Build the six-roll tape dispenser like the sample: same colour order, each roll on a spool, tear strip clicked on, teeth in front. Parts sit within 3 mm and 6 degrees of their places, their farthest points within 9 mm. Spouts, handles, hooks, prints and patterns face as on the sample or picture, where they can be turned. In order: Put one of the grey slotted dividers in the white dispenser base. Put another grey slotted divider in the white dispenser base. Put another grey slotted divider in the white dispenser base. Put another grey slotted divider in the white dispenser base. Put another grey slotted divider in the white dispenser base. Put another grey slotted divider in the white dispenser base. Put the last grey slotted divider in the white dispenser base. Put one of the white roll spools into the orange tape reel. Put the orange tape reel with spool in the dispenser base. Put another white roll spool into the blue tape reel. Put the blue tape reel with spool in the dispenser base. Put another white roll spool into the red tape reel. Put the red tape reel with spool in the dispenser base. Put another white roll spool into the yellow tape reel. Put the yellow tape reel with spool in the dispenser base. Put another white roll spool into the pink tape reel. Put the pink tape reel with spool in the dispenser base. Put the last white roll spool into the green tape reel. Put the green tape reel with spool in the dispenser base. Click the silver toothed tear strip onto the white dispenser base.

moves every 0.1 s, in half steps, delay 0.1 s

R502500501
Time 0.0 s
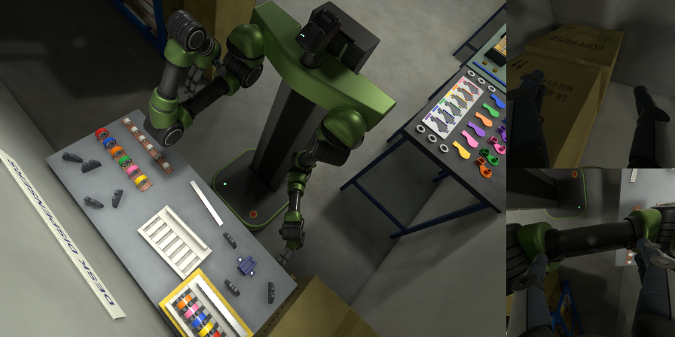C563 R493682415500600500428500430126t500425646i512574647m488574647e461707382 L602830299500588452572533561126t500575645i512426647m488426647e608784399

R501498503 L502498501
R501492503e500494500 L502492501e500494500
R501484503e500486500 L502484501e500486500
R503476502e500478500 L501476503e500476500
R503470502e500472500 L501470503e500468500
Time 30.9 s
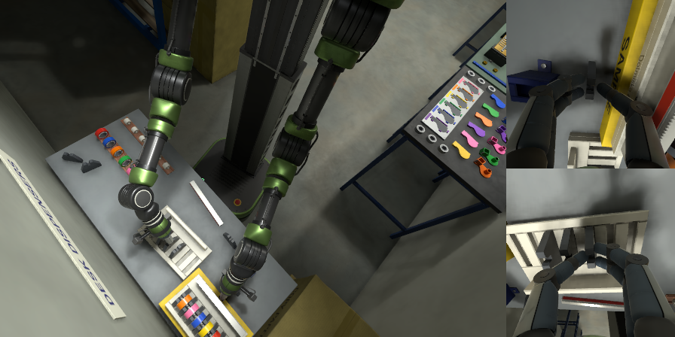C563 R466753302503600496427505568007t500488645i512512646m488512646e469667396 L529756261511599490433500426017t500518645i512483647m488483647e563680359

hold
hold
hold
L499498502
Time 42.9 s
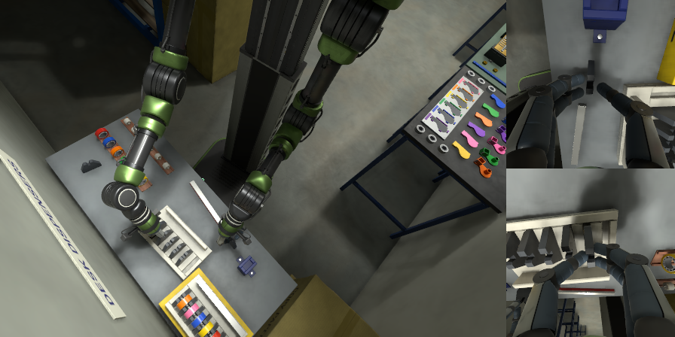C563 R459749307506599509426498568007t500488645i512512646m488512646e465665393 L525752302511599488424501435017t500518645i512483646m488483647e575688395

R493504496 L501520503
R497506501490502508500 L501512503
R504508508483502515500 L499504502499500502500
R510510514486500514500 L501500503
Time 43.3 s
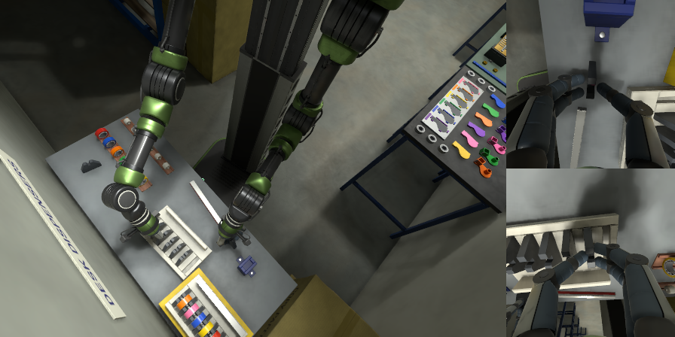C563 R458750306504600507427498568007t500488645i512512646m488512646e464663392 L525756302511599488424501435017t500518645i512483646m488483647e575688395

R509508511
R503506507496500502500
R501504503 L500500500
hold
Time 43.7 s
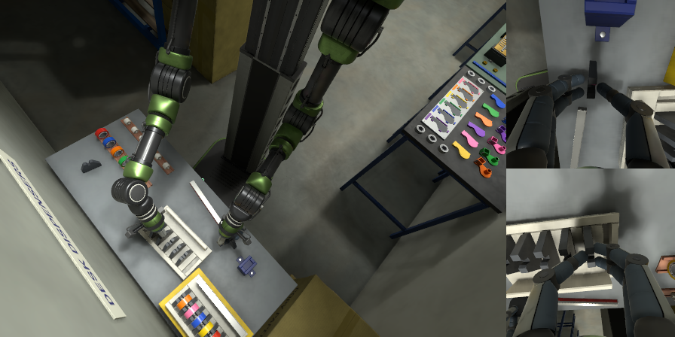C563 R459752308498600501427498568007t500488645i512512646m488512646e468670399 L525755302510599488424500435017t500518645i512483646m488483647e575688395

R501498503
hold
hold
Rt500505498i500496498m500496498 Lt500497500i500504500m500504500
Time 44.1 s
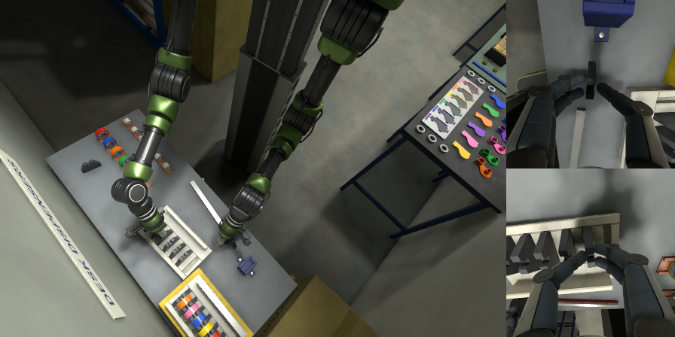C563 R459752308499600501427498568007t500488645i512512646m488512646e468670399 L525756302510599488424500435017t500518645i512483646m488483647e575688395

R501494503t500502500i500498500m500499500 L501500503t500496500i500505500m500505500
R501486503t500499500i500501500m500501500
R498476503t500498500i500502500m500502500 Lt500496500i500505500m500505500
R491468511t500497500i500503500m500503500 Lt500499500i500505500m500505500
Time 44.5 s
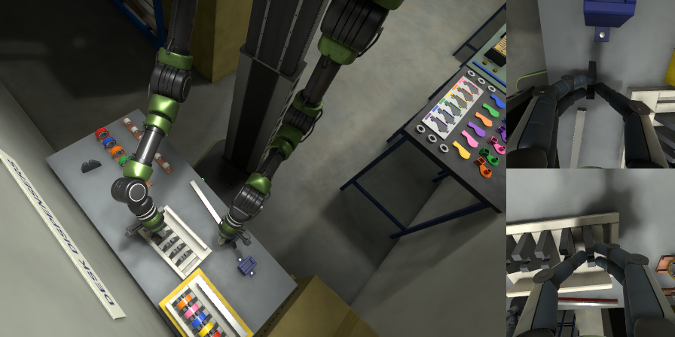C563 R459751308499600501427498568009t500487645i512513646m488513646e468670400 L525756302510599488424500435010t500515645i512487647m488488647e575688395

R477466521500502500500 Li500501500m500501500
R453470541500504500500t500497500 L501488503t500496498i500503498m500503498
R431476560500506500500i500502500 L497476501500504500500t500492496i500504497m500504497
R412482574500508500500m500501500 L491460496502518501500t500491496i500505497m500505497
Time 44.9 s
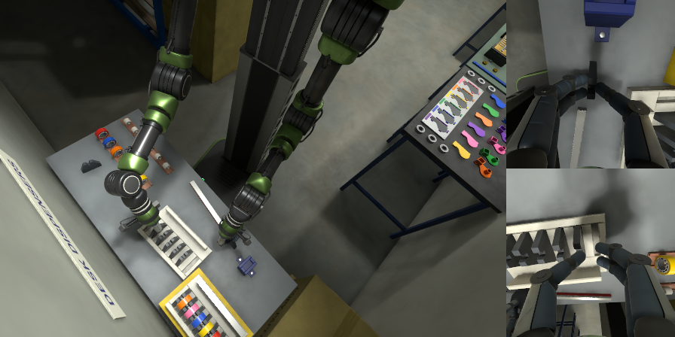C563 R454746312499600501428498569015t500483645i512515646m488516646e467673404 L525755302510599488424500435008t500514645i512489647m488489647e575688395

R405488581500508500500t500499500 L482452491502532501500t500492497i500506498m500506498
R400492585500508500500 L474452485502542501500t500493498
R400496585500508500500 L467456478502546501500t500494498
R400498585500508500500 L463460476503548502500
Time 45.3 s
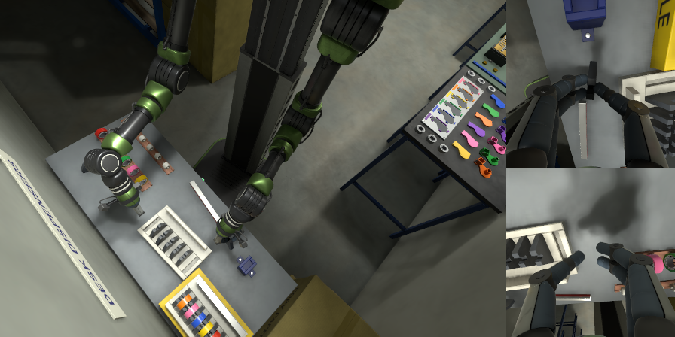C563 R438744326499600501431499573017t500482645i512517646m488516646e464678415 L522747300507599487413500450007t500513644i512488646m488489646e574688393

R401500583500508500500 L461464472503548502500
R401500583500508500500 L458468472503548502500
R401502583500508500500 L457470471504548501500
R401504583500510500500 L457472471504548501500
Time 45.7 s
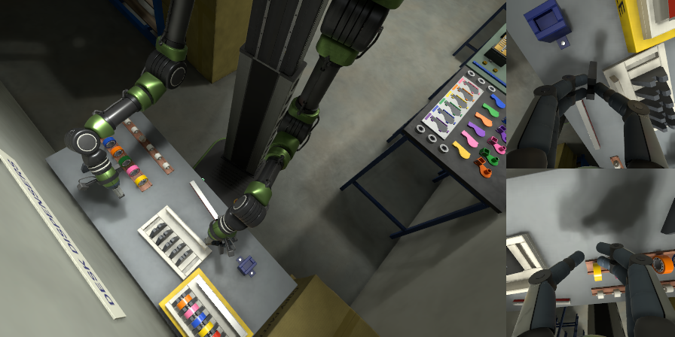C563 R420744340500600500435500576017t500482645i512517646m488516646e460680423 L515742295503599488403500477007t500513644i512489646m488489646e570687384

R401504583500510500500 L457474471504548501500
R401506583500508500500 L455476470504548501500
R402510582500508500500 L453480469504548501500
R410516577500508500500 L453484469504548501500
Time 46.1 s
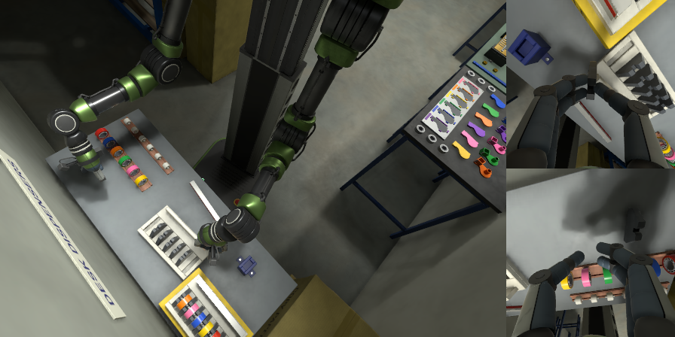C563 R403745355500600500439500579017t500482645i512517646m488517646e455681428 L506737289500599490400500506007t500513644i512489646m488489646e564685373

R420522569 L453488469503548499500
R440522554502506501500 L453494469503548499500
R460518536 L453502469503548499500
R481510518 L457514471504548501500
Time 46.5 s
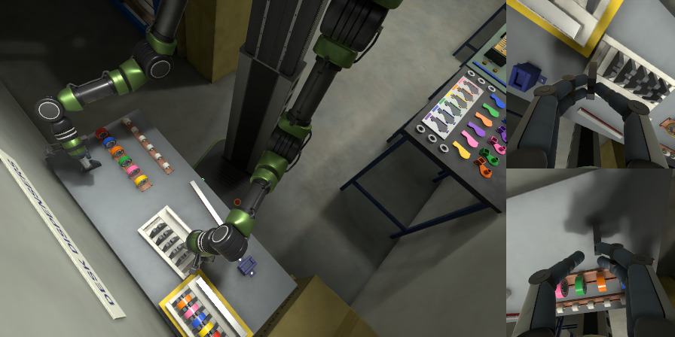C563 R389749366500600500443501582017t500482645i512517646m488517646e449679430 L498736284498600492406500535007t500513644i512489646m488489646e557679360

R494504508 L463526473503546499500
L474536481503546499500
L483544489503542499500
L492542497503530499500
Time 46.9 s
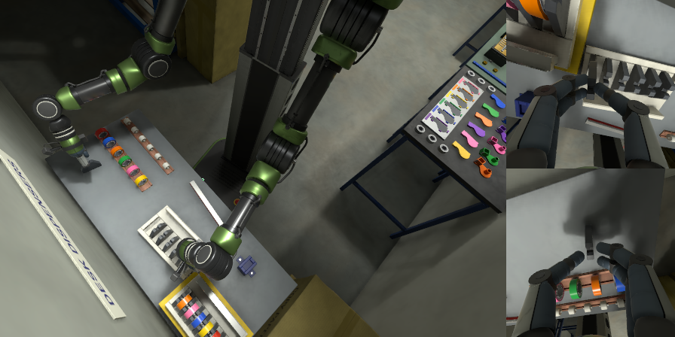C563 R387750367500600500443500582017t500482645i512517646m488517646e448679430 L491741279497600495420500560007t500513644i512489646m488489646e549670347

L497536501
L501522503
hold
L503500502
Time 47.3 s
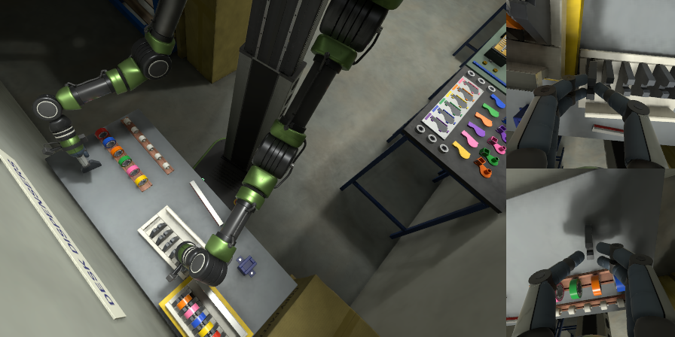C563 R387750367500600500443500582017t500482645i512517646m488517646e448679430 L490747279496600497426500567007t500513644i512489646m488489646e545664341

hold
hold
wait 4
R503498499 L505496503
hold
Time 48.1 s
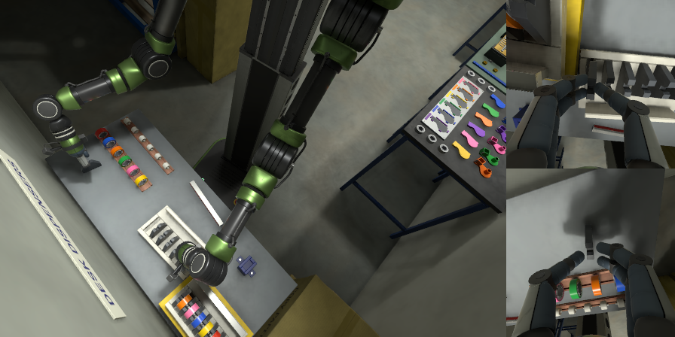C563 R387750367500600500443500582017t500482645i512517646m488517646e448679430 L490748279496600497426500567007t500513644i512489646m488489646e545664341

hold
hold
R504504501 L504502501497500498500
R504512501500502500500 L507506497493502496500
R504518501 L506510499
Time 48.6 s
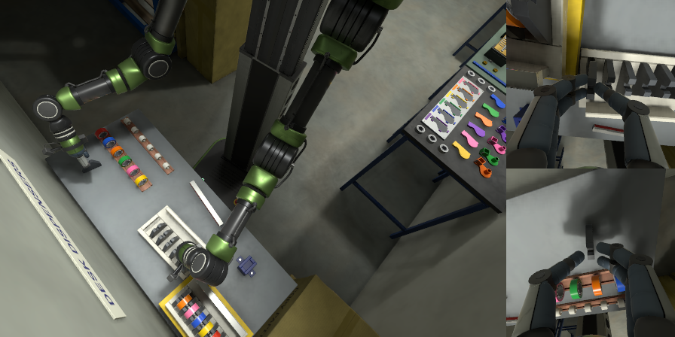C563 R388750367500600500443500582017t500482645i512517646m488517646e448679430 L491747279497600496426500567007t500513644i512489646m488489646e546664341

R503522502 L503510499498500496500
R502522501 L499508497
R502520501 L496504495498500499500
L501506498490500508500
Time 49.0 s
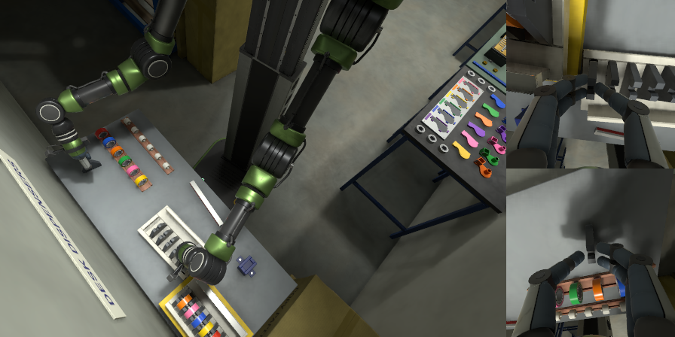C563 R388754367500600500444500583017t500482645i512517646m488517646e447678430 L491750278499600494426503567007t500513644i512489646m488489646e545663340

L507508507483500515500
L513512513484500516500
L509508511
hold
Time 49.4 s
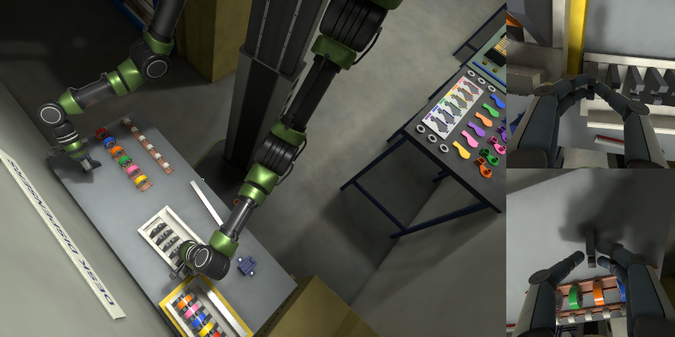C563 R388756367500600500444500583017t500482645i512517646m488517646e447678429 L491751278493599487426503567007t500513644i512489647m488489646e548669346

hold
hold
hold
hold
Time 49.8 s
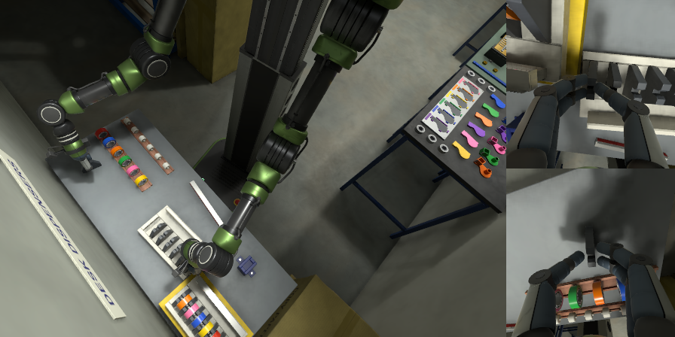C563 R388756367500600500444500583017t500482645i512517646m488517646e447678429 L492752279491599486426503567007t500513644i512489647m488489646e549670347

R503498502t500504500i500496500m500496500
R503500502t500505500
Ri500496500m500496500 Lt500494498i500507497m500506497
Rt500505500i500495500m500495500
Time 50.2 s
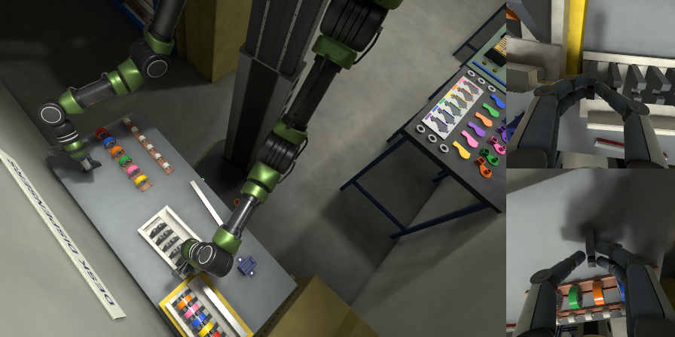C563 R388756367500600500444500583012t500485645i512514646m488514646e447678429 L492752279491599486426503567007t500513644i512489647m488489646e549670347

Rt500500501
R502498501t500502499i500499499m500499499
R502488501t500506497i500497498m500497498
R507478497t500510496i500495498m500495498
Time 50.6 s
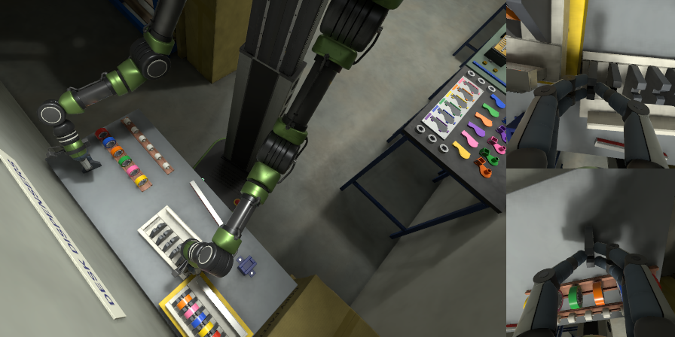C563 R388756367500600500444500583009t500486646i512512647m488512647e447678429 L492752279491599486426503567007t500513645i512489646m488489646e549670347

R527474482500498500500t500508496i500494498m500494498
R553480461501494498500t500508497
R577484438501492498500i500493497m500493497
R593486425502490497500
